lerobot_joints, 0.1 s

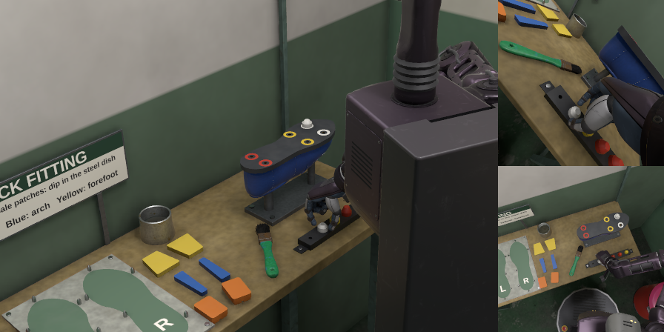R joints 83 31 -126 127 16 -55 89, 373 -5 31, 0 0 -100, 78 63 0, 17, tips 13 19 104, 13 59 105, 5 37 62, -8 33 55, -18 33 50. Torso joints 700. Base. Camera -838 569 959, 82 -28 -50, -35 -93 -5
{"j1.pos": 82.7, "j2.pos": 30.6, "j3.pos": -126.2, "j4.pos": 126.5, "j5.pos": 16.5, "j6.pos": -55.2, "j7.pos": 88.9, "grip.pos": 20, "thumb_x.pos": 12.9, "thumb_y.pos": 19.0, "thumb_z.pos": 104.3, "index_x.pos": 13.1, "index_y.pos": 59.4, "index_z.pos": 105.5, "middle_x.pos": 4.9, "middle_y.pos": 36.8, "middle_z.pos": 62.0, "ring_x.pos": -8.4, "ring_y.pos": 33.4, "ring_z.pos": 55.0, "little_x.pos": -18.2, "little_y.pos": 32.6, "little_z.pos": 50.2, "t1.pos": 700.3, "forward.pos": 0.0, "left.pos": 0.0, "turn_left.pos": 0.0}

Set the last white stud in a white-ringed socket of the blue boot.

{"j1.pos": 82.1, "j2.pos": 30.6, "j3.pos": -126.4, "j4.pos": 126.0, "j5.pos": 15.7, "j6.pos": -55.0, "j7.pos": 89.0, "grip.pos": 0, "thumb_x.pos": 12.8, "thumb_y.pos": 30.0, "thumb_z.pos": 104.3, "index_x.pos": 13.0, "index_y.pos": 48.7, "index_z.pos": 105.4, "middle_x.pos": 4.9, "middle_y.pos": 37.0, "middle_z.pos": 62.1, "ring_x.pos": -8.5, "ring_y.pos": 33.6, "ring_z.pos": 54.2, "little_x.pos": -17.5, "little_y.pos": 32.4, "little_z.pos": 49.9, "t1.pos": 700.0, "forward.pos": 0.0, "left.pos": 0.0, "turn_left.pos": 0.0}
